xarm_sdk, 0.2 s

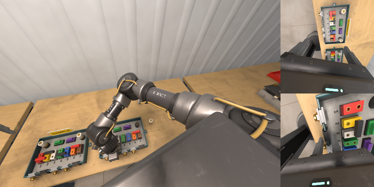R 301 31 67, 1 0 -100, 97 -24 0, 26. L 430 371 373, 0 0 -100, 84 -54 0, 110. Base. Head -28 49. Camera 119 -36 757, 58 -32 -75, -48 -88 0
right.set_servo_cartesian([301.2, 30.8, 67.4, 179.7, -0.2, 75.9])
right.set_gripper_position(200)
left.set_servo_cartesian([429.6, 370.9, 372.7, 180.0, 0.0, 57.3])
left.set_gripper_position(850)
base.move(0.0, 0.0, 0.0)
head.move(-28.5, 48.8)

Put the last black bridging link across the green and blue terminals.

right.set_servo_cartesian([299.7, -18.1, 85.3, 179.7, -0.1, 81.4])
right.set_gripper_position(246)
left.set_servo_cartesian([429.9, 370.2, 372.8, 180.0, 0.0, 57.3])
